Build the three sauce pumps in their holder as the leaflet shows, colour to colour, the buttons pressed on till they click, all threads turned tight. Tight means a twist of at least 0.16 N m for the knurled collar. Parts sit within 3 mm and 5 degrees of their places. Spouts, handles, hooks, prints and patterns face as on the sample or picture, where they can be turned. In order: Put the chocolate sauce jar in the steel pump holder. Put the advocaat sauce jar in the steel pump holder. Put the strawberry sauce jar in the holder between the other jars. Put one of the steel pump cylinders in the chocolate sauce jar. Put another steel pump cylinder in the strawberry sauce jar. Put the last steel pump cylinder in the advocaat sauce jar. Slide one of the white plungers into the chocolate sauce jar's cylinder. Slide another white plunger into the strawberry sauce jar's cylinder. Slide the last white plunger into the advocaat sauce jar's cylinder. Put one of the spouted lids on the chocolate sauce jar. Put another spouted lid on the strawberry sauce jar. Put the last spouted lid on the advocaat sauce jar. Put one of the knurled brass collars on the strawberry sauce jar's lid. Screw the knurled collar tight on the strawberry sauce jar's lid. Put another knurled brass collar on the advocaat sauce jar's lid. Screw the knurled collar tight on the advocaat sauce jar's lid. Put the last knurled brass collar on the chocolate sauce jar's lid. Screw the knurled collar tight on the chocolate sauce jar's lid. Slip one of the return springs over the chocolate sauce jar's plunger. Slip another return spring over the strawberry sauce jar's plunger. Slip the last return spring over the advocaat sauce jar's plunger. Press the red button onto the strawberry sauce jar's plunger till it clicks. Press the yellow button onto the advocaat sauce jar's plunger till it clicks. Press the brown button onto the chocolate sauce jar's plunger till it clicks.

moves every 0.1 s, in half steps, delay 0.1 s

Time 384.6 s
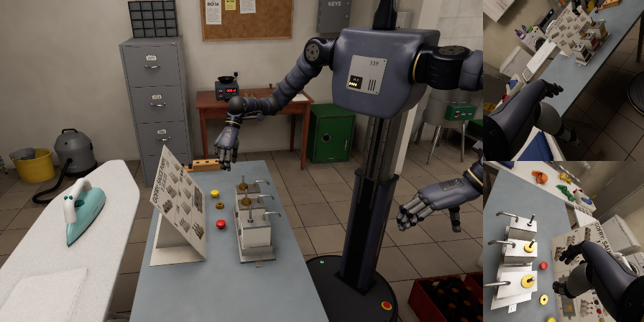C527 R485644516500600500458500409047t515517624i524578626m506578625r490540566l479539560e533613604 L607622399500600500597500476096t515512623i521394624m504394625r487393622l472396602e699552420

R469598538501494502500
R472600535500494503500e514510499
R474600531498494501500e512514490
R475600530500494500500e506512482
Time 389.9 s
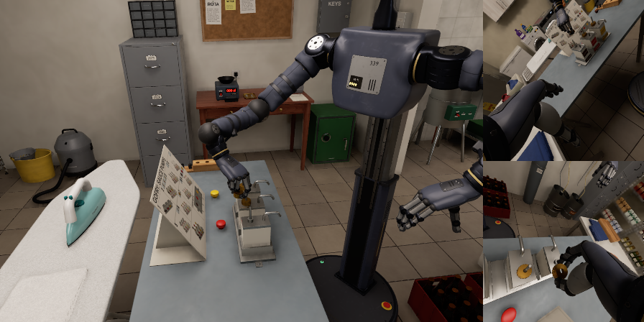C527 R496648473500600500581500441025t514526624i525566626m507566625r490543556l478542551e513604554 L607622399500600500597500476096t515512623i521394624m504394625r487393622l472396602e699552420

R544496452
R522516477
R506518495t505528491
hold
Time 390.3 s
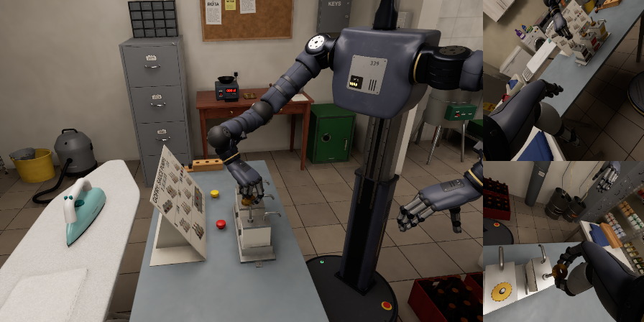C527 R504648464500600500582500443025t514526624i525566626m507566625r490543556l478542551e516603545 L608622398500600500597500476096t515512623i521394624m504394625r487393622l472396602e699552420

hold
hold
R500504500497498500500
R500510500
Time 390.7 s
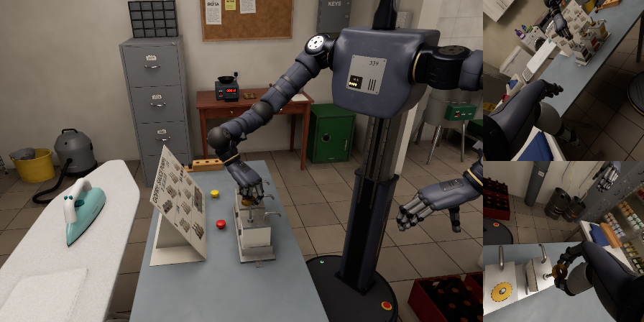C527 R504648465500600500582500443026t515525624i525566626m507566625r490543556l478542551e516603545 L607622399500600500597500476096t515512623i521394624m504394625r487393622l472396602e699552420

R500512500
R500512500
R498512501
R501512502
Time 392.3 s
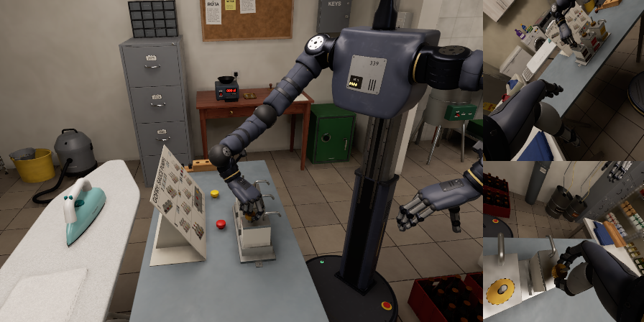C527 R504663464501600499582499443025t515525624i525566626m506565625r490543556l478542551e520606543 L607622399500600500597500476096t515512623i521394624m504394625r487393622l472396602e699552420

hold
hold
hold
R501500502498500501500
R500502503
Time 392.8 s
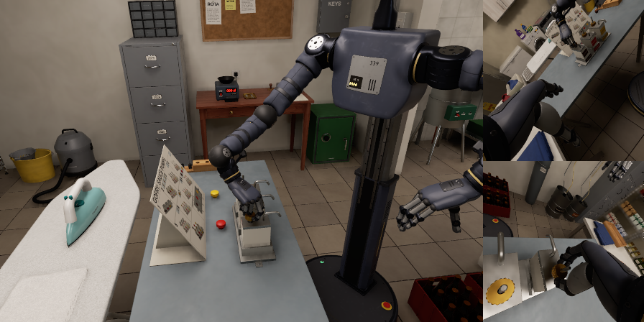C527 R504664464500600499582499443025t515525624i525566626m506565625r490543556l478542551e520606543 L607622399500600500597500476096t515512623i521394624m504394625r487393622l472396602e699552420

R500504503
R498506501
R500508500
R500508500
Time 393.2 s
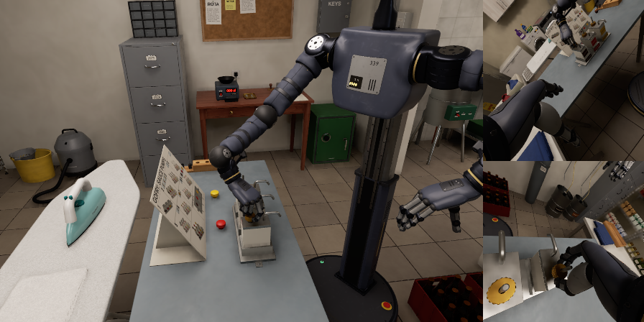C527 R504665464500600498582499443025t515525624i525566626m506565625r490543556l478542551e520606543 L607622399500600500597500476096t515512623i521394624m504394625r487393622l472396602e699552420

hold
hold
R501502502500522500500
R500502500497546500500
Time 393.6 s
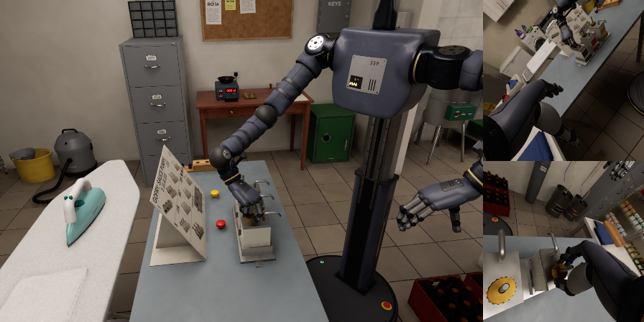C527 R504665464500600498581499442025t515525624i525566626m506565625r490543556l478542551e520606543 L608622399500600500597500476096t515512623i521394624m504394625r487393622l472396602e699552420

R501502502498572501500
R500502503500594500500
R500502503500604500500
R501502502498606501500
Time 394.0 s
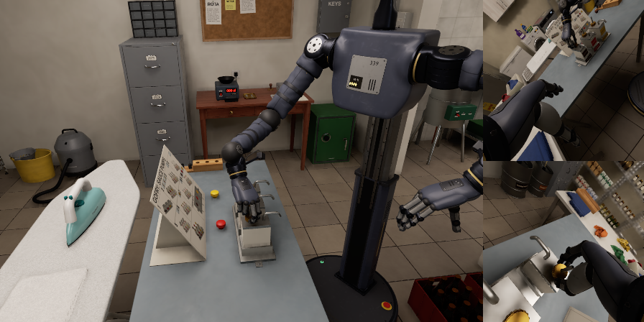C527 R504666465499600499536499407025t514525624i525566625m506565625r490543556l478542551e525615556 L608622399500600500597500476096t515512623i521394624m504394625r487393622l472396602e699552420

R500502500498606501500e577550525
R500502500500604500500
R500502500500606500500
R500502500498606501500
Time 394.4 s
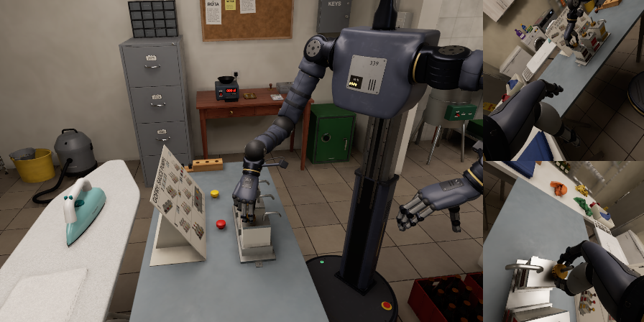C527 R504666465498600500460499408025t514525624i525566625m506565625r490543556l478542551e540625562 L608622399500600500597500476096t515512623i521394624m504394625r487393622l472396602e699552420

R501502502501606502500e574514445
R501502502503606500500e521496447
R501502502501606502500e483482444
R500502500501604502500e474472433
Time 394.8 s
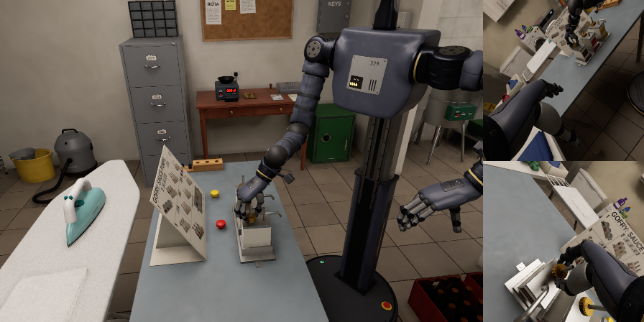C527 R504666465499600501407499463025t514526624i525566625m506566625r490543556l478542551e553628552 L608622399500600500597500476096t515512623i521394624m504394625r487393622l472396602e699552420

R500502500501588502500e474468433
R500500500501568502500e476470445
R500500500503540500500
hold
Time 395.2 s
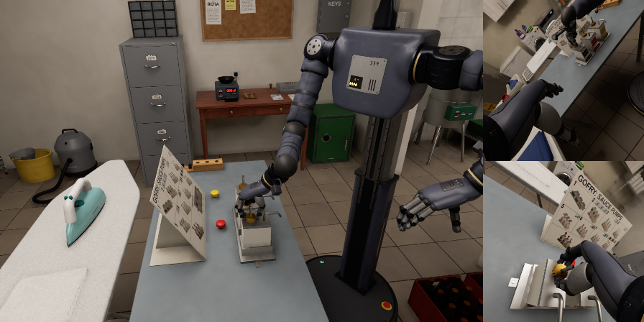C527 R504666465499600502402498521025t514526624i525566625m506565625r490543556l478542551e548622539 L608622399500600500597500476096t515512623i521394624m504394625r487393622l472396602e699552420

R500500503500502500500
Rt507529490i496483494
hold
Rt505522493i497487496m500492497
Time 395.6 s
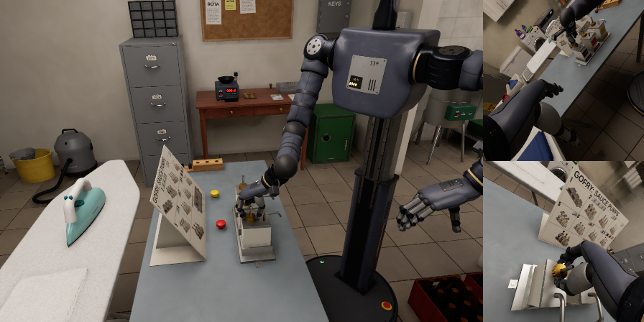C527 R504666465499600502403498523025t515525624i524566625m506565625r490543556l478542551e548622537 L607622399500600500597500476096t515512623i521394624m504394625r487393622l472396602e699552420

R500500500500498500500t500508498i500495499m500497499e487498503
R500500500500496500500t499499500i501500500m500501500e481496508
R499500498499492498500t499498500i501501500m500502500e482498509
R499500498499486498500t499497500i500503500m500504500e483500517
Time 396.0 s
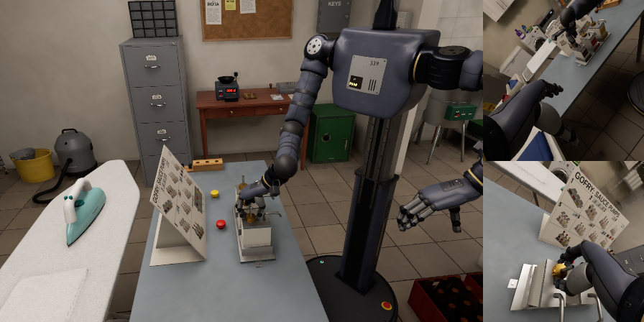C527 R504666465499600502402498521029t516524624i525567626m506566625r490543556l478542551e546621538 L608622399500600500597500476096t515512623i521394624m504394625r487393622l472396602e699552420

R500500500499470498500t499497500i500504500m500504500
R500498500499450498500t499495500i500506500m500506500r500498504l501498503
R500498500497424497500t500497500i499504500r500499503l500499503
R500500500497404497500t500499500r500498507l500499504
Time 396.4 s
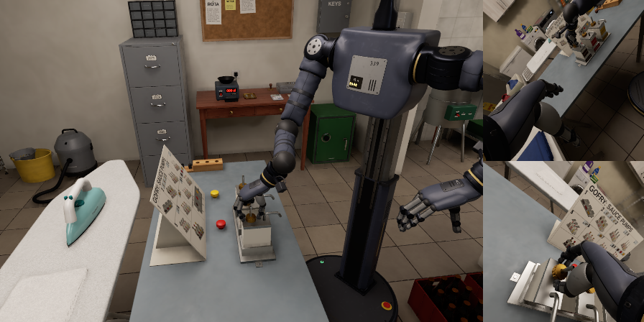C527 R504665465500600501400500492039t515519624i525573626m506572625r490542558l478541553e542622545 L608622398500600500597500476096t515512623i521394624m504394625r487393622l472396602e699552420

R500500503499394498500t500501500r500500504l500499502
R500498503500390500500r500500504l500500502
R498498501499390498500r500500502l501498503
R499500498499394498500r500500502
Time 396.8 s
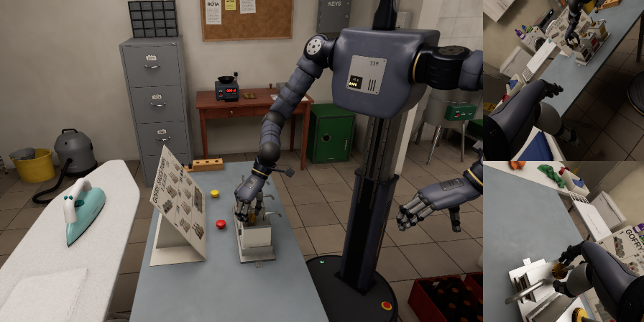C527 R504666465499600502436501423040t515519624i524574626m506574625r490541563l478540556e529619562 L607622399500600500597500476096t515512623i521394624m504394625r487393622l472396602e699552420

R497498500499402498500r500500502l501499503
R497498500499408498500r500500501
R496498501499414498500r500499501
R496498501499416498500
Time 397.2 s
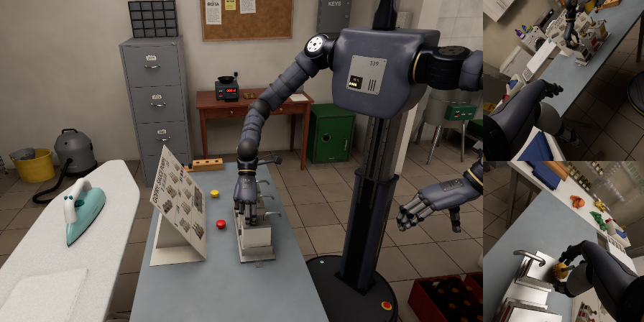C527 R504666465499600501504501400040t515519624i524574626m506574625r490541565l479539559e515608567 L607622399500600500597500476096t515512623i521394624m504394625r487393622l472396602e699552420

R497498500499418498500
R500498497499424498500
R500498497499432498500
R500498497499458498500
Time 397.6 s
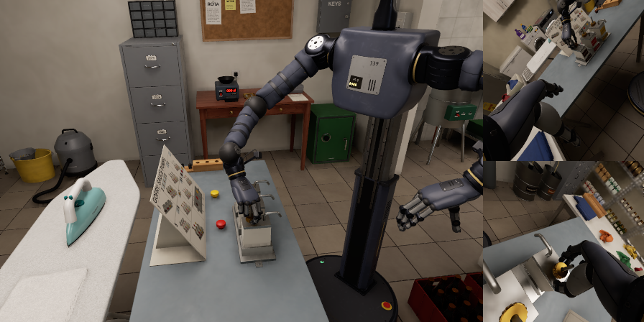C527 R504666465499600500558501419040t515520624i524574626m506574625r490540566l479539559e511602558 L607622399500600500597500476096t515512623i521394624m504394625r487393622l472396602e699552420

R502498499500484500500
hold
R498500501500500500500
R498500501
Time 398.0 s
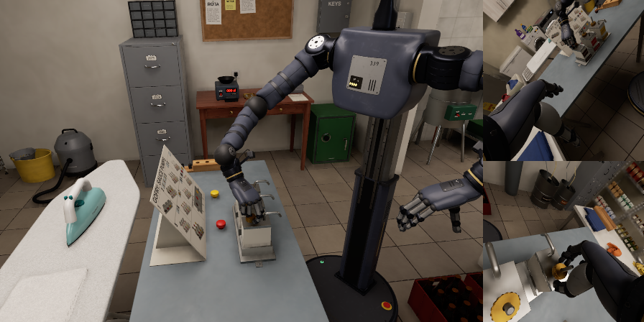C527 R504665465499600500568500427040t515520624i524574626m506574625r490540566l479539559e511600553 L608622399500600500597500476096t515512623i521394624m504394625r487393622l472396602e699552420

Rt500503500i500495499m500497500
Rt500505500i500493499m500495500
Rt500505500i500494500
Rt500504500i500501500m500495500
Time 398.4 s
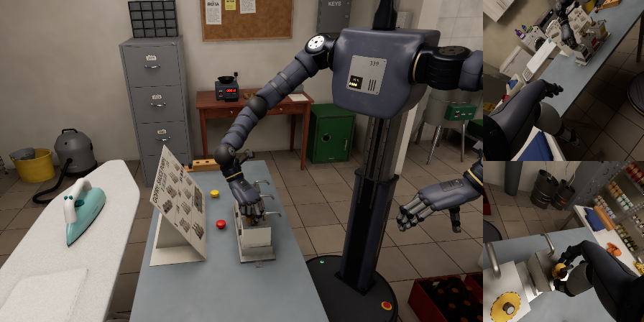C527 R504665465500600500568500427032t515523624i524569625m506570625r490540566l479539559e511600553 L608622399500600500597500476096t515512623i521394624m504394625r487393622l472396602e699552420

Rt500499500m500495500
Rt500501500i500499500m500501500
Rt501509498i499494499m500497498r500500499l500500499
Rt501516496i499490498m500493497r500500497l500500497
R500500500500502500500t501514497i499492498m500493498l501500497
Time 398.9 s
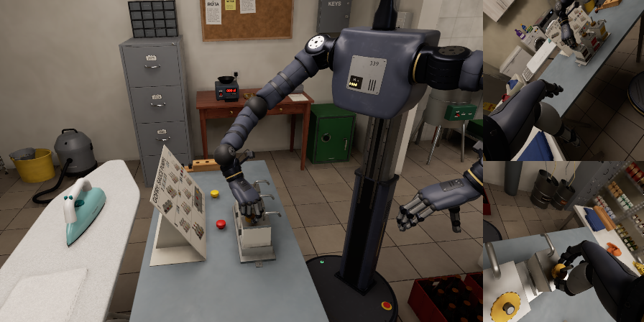C527 R504665465500600500568500427029t515525624i524569625m506568625r490540565l479539559e511600552 L608622399500600500597500476096t515512623i521394624m504394625r487393622l472396602e699552420

R501500502500520500500t501515496i499491498m500493498r500500497
R504500502500544500500r500500497l501501497
R504500502500564500500
R503500503500578500500t504516496r500500497l500500498e511522555
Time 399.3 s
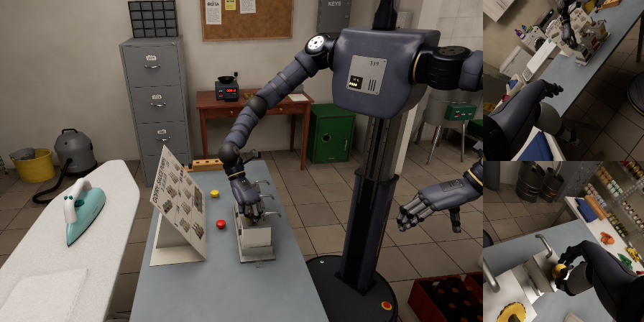C527 R504665465499600500550500413027t513526624i524568625m506568625r490540561l479539555e511602557 L607622399500600500597500476096t515512623i521394624m504394625r487393622l472396602e699552420

R501502502500584500500t504519495i498490498m499491497r500500497l500500498
R501502502500584500500t505521494i498489497m499490496
R503502500500584500500r500501498l500501498
R503502500500592500500
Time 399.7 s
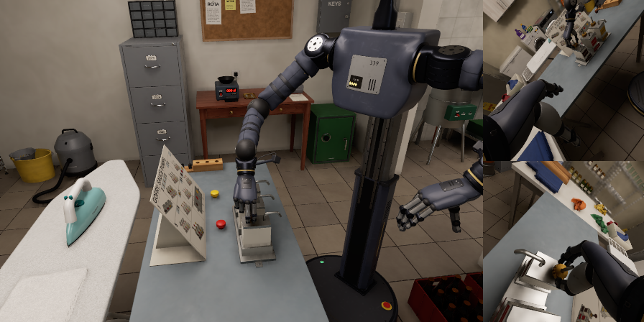C527 R504666465500600500491500400027t513526624i524568625m506568625r490540558l479540553e514607567 L608622399500600500597500476096t515512623i521394624m504394625r487393622l472396602e699551420

R503500500501602502500r500501499l500501499
R503500500501610502500
R502500499501612502500m500491497r499501499l500501499
R502500499501612502500
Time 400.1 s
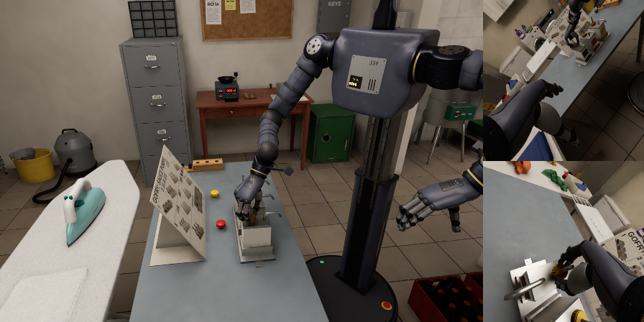C527 R504666465500600500425500434027t514526624i524568625m505567624r491541557l479541551e528618564 L607622399500600500597500476096t515512623i521394624m504394625r487393622l472396602e699551420

R502500499503612500500
R502500499503612500500r500501499e560500395
R503502497503610500500e536478394
R503502497502610499500e502454398
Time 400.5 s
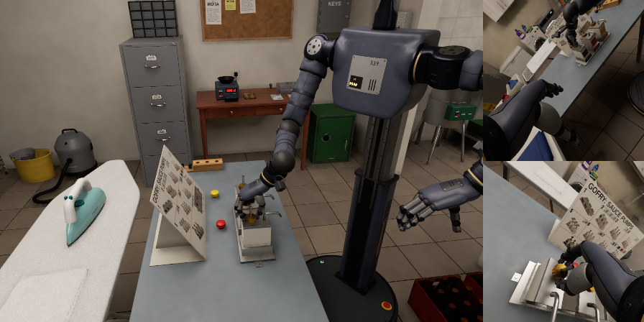C527 R504666465500600500401501511027t514526624i524568625m505567624r490542556l478541551e543623545 L608622399500600500597500476096t515512623i521394624m504394625r487393622l472396602e699552420

R502502499502610499500e481434400
R501500502503598500500e477430411
R500500500503580497500e481436428
R500500500503550497500
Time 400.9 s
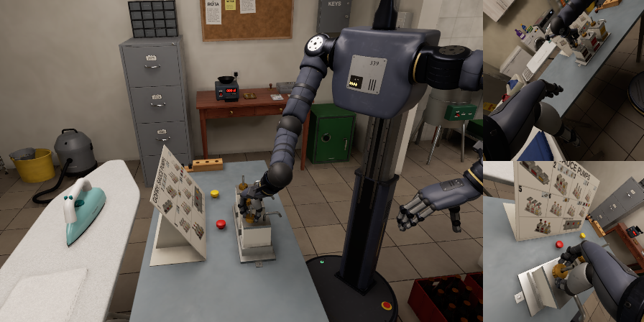C527 R504666465500600499435500576027t514526624i524568625m505567624r490542556l478541551e541611525 L608622399500600500597500476096t515512623i521394624m504394625r487393622l472396602e699551420

R503500500502520499500
hold
hold
R501500502
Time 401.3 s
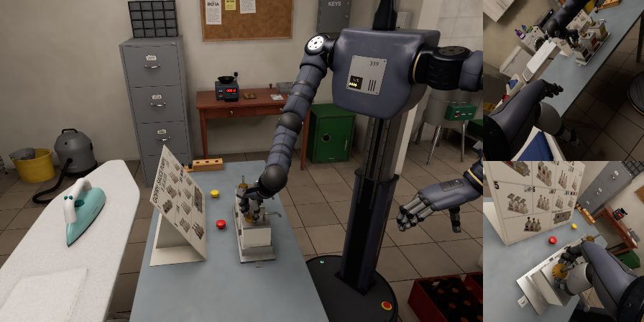C527 R504666465500600500447500585027t514526624i524568625m505567624r490542556l478541551e540606519 L607622399500600500597500476096t515512623i521394624m504394625r487393622l472396602e699552420

hold
Rt503514496i499492498m500495498
R500500500500498500500t501503500i500498500m500499500e491494502
R500500500500496500500t500499500i500501500m500501500e487494506
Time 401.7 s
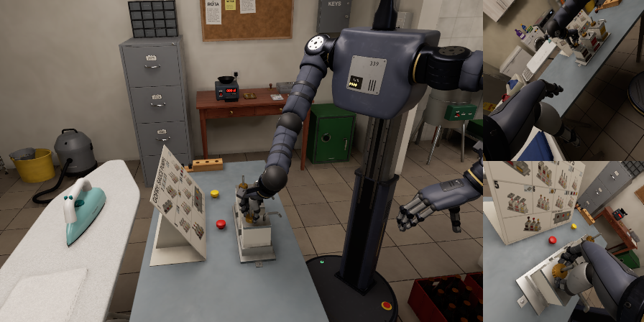C527 R505666465500600500447500585027t515526624i524568625m505567624r490542556l478541551e540606519 L608622399500600500597500476096t515512623i521394624m504394625r487393622l472396602e699552420

R500500500500492500500t500497500i500502500m500502500e489500509
R500500500500482500500t500497500i500503500m500503500e485506517
R500500500502464499500t500497500i500504500m500504500
R498500501500444500500
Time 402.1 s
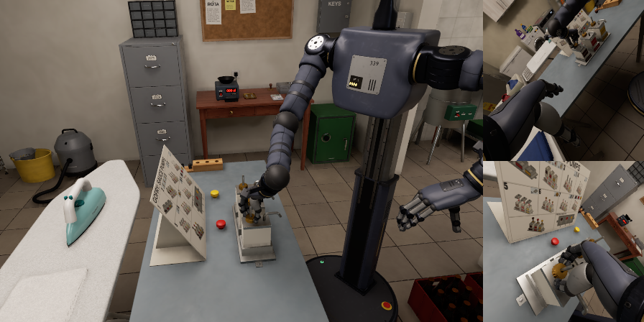C527 R505666464500600500438500578034t514523624i524572626m505570625r490542556l478541551e537606521 L608622399500600500597500476096t515512623i521394624m504394625r487393622l472396602e699552420

R498500501499418498500t500498500r500499502l500499501e456526576
R500500503499396498500m501501500r500499504l500499503
R501500504500388500500t501499500l501498506
R501500504500388500500r500499506l500500504e435492598
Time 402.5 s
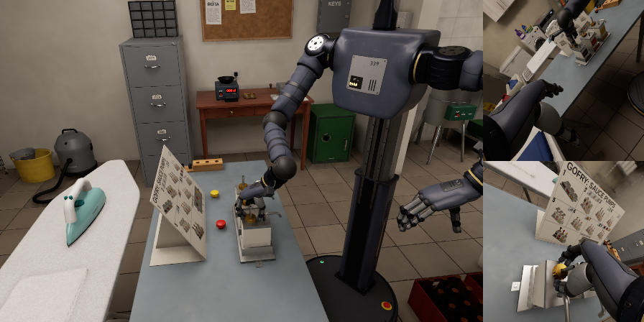C527 R505666465500600500403500524038t514521624i524574626m506573625r490541559l478540553e529611536 L608622399500600500597500476096t515512623i521394624m504394625r487393622l472396602e699552420

R500500500500388500500m500501500l500500502
R499500498499388498500r500499505l500500502e435464585
R500500500499388498500r500500502
R497498500499390498500r500500502
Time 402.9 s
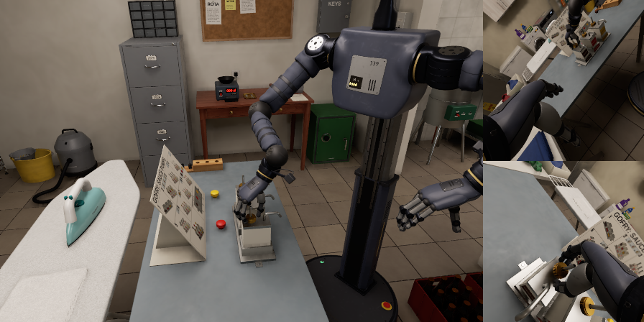C527 R505666465500600502418501443039t515520624i524574626m506574625r490540565l478540557e515607556 L608622399500600500597500476096t515512623i521394624m504394625r487393622l472396602e699552420

R497496500499400498500l500500502e450440537
R496496498497408497500
R496498498497420497500
R495496497497434500500
